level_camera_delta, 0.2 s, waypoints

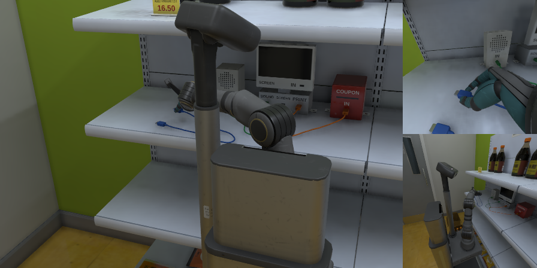R -96 547 1391, -59 64 49, 64 1 77, 4, tips 13 28 104, 13 52 105, 5 37 55. Base. Camera 593, -2 42 91, 100 4 0

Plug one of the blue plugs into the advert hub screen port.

R562496486500528500496t501512497i502488496m500500498 B500500500
